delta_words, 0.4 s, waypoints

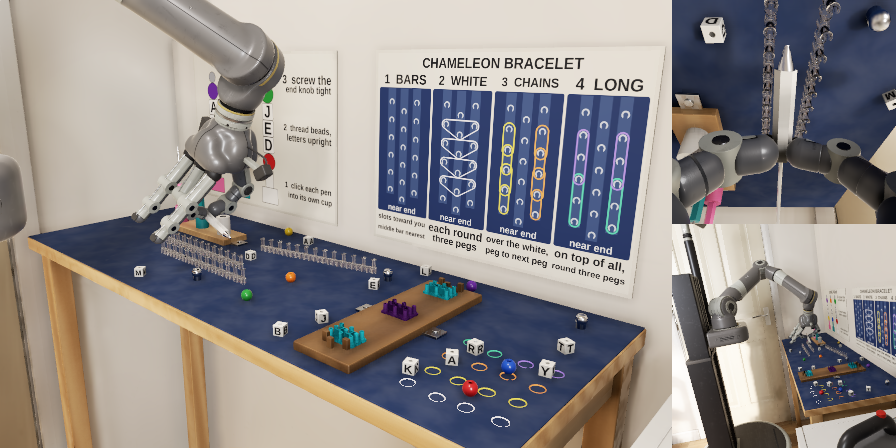R -219 254 996, -33 91 24, -66 -4 -75, 4, tips 0 -16 158, 30 110 169, 0 12 160, -30 106 171. Base. Camera 336, 0 26 97, 100 0 0

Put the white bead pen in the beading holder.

R left 13 up 30 away 107 tipaway 23 tipleft 23 close 4t500503498i500502498m500495497r500505496
